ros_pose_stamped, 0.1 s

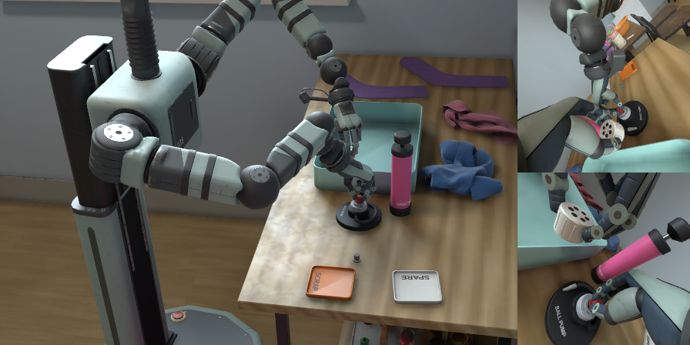R 502 132 65, 0 0 -100, 91 41 0, 3, tips 13 30 104, 20 45 105, 5 48 105, -9 36 47. L 455 222 135, 10 -15 -98, -54 82 -18, 26, tips 13 -19 105, 19 -58 106, 5 -58 105, -8 -36 47. Base. Camera 831 -1401 1158, -30 79 -54, 95 31 -7
right_pose: {position: {x: 0.5023, y: 0.1317, z: 0.0654}, orientation: {x: -0.543, y: -0.840, z: 0.000, w: 0.001}}
right_gripper: {position: 0.0034}
right_thumb: {thumb_x: 0.0135, thumb_y: 0.0303, thumb_z: 0.1041}
right_index: {index_x: 0.0201, index_y: 0.0448, index_z: 0.1053}
right_middle: {middle_x: 0.0049, middle_y: 0.0477, middle_z: 0.1052}
right_ring: {ring_x: -0.0085, ring_y: 0.0361, ring_z: 0.0469}
left_pose: {position: {x: 0.4546, y: 0.2219, z: 0.1352}, orientation: {x: -0.285, y: 0.954, z: -0.084, w: 0.027}}
left_gripper: {position: 0.0264}
left_thumb: {thumb_x: 0.0129, thumb_y: -0.0189, thumb_z: 0.1047}
left_index: {index_x: 0.0195, index_y: -0.0577, index_z: 0.1056}
left_middle: {middle_x: 0.0047, middle_y: -0.0581, middle_z: 0.1052}
left_ring: {ring_x: -0.0082, ring_y: -0.0360, ring_z: 0.0472}
base: {forward: 0.0000, left: 0.0000, turn_left: 0.000}

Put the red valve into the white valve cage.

right_pose: {position: {x: 0.5025, y: 0.1323, z: 0.0605}, orientation: {x: -0.543, y: -0.840, z: 0.000, w: 0.001}}
right_gripper: {position: 0.0000}
right_thumb: {thumb_x: 0.0136, thumb_y: 0.0394, thumb_z: 0.1011}
right_index: {index_x: 0.0188, index_y: 0.0397, index_z: 0.1034}
right_middle: {middle_x: 0.0048, middle_y: 0.0422, middle_z: 0.1029}
right_ring: {ring_x: -0.0085, ring_y: 0.0362, ring_z: 0.0468}
left_gripper: {position: 0.0113}
left_thumb: {thumb_x: 0.0136, thumb_y: -0.0349, thumb_z: 0.1007}
left_index: {index_x: 0.0192, index_y: -0.0501, index_z: 0.1032}
left_middle: {middle_x: 0.0047, middle_y: -0.0508, middle_z: 0.1031}
left_ring: {ring_x: -0.0082, ring_y: -0.0355, ring_z: 0.0475}
base: {forward: 0.0001, left: -0.0001, turn_left: 0.000}
